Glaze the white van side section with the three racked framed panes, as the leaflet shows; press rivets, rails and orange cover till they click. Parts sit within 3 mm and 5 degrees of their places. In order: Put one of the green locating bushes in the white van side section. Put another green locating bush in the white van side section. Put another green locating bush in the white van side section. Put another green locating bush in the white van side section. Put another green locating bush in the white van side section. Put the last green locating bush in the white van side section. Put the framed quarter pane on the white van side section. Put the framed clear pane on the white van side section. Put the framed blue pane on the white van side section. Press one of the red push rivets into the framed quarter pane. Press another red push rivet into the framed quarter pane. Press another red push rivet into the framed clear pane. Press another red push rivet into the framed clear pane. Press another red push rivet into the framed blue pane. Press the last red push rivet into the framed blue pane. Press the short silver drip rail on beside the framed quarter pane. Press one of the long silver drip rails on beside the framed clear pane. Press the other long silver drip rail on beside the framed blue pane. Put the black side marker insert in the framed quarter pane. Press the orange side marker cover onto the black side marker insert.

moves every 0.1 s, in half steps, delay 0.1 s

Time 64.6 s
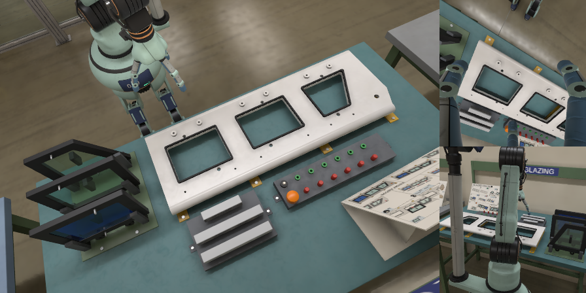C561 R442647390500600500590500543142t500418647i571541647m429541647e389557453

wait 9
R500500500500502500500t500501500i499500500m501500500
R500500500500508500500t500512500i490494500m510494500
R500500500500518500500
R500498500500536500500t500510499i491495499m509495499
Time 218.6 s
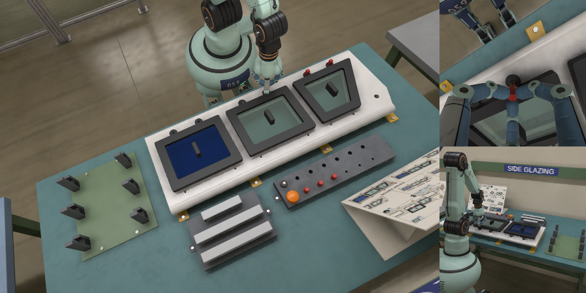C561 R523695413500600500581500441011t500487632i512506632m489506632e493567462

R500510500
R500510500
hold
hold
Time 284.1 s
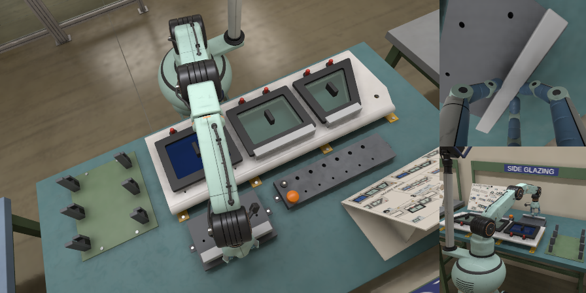C561 R492704279500600501541501409019t500474646i507511640m493511640e475627363

R500498498t500532483i480481483m519482483
R500496498
R500480498i481481483
R500462500
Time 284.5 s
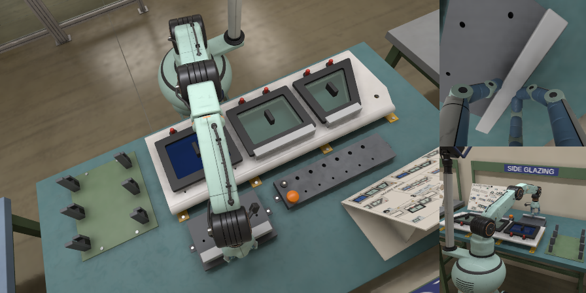C561 R492703279500600501541501409018t500475646i506511640m494511640e475627363

R497440507
R492430520
R478450550
R466480577
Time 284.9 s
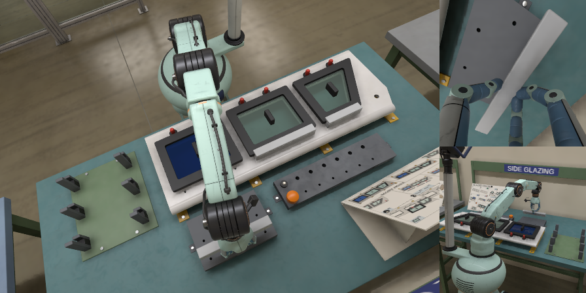C561 R490691284500600500541500409018t500475646i505511640m494511640e473614368

R462494595
R459498601
R457500602
R457500602
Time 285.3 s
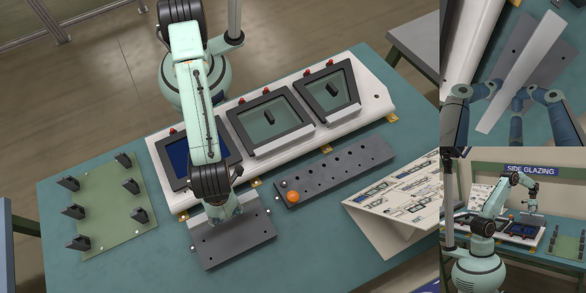C561 R481690305500600500541499409018t500475646i505511640m494511640e469593385

R461500599
R463504592
R469508573
R477512554
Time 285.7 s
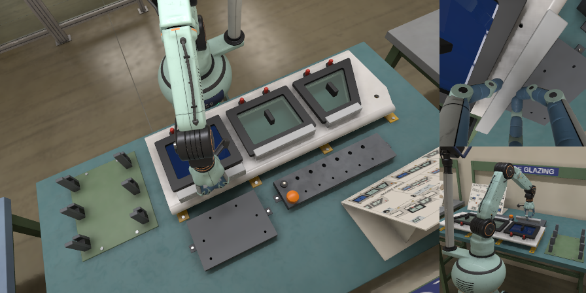C561 R473691325500600500541500409018t500475646i505511640m494511640e466582398

R487510532
hold
hold
hold
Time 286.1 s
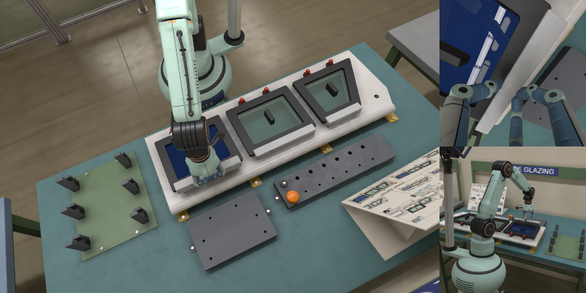C561 R471692329500600500541500409018t500475646i505511640m494511640e466580400

hold
R500502500502500502500
R500508500504500501500
R500510500
